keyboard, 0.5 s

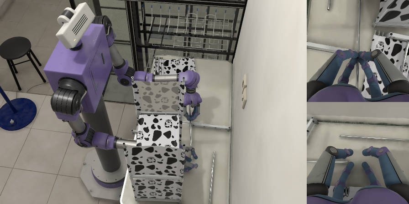R 155 1684 811, 75 66 2, -49 57 -66, 47, tips 0 -33 179, 33 0 179, 0 33 179, -33 0 179. L 165 1662 1107, 1 90 -43, -70 -31 -65, 7, tips 0 13 177, 13 0 177, 1 -14 178, -14 1 178. Camera 1743, -3 80 60, 100 4 0

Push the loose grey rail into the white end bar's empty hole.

R> x1 L> d15 f3 s38 k3 e1 x3
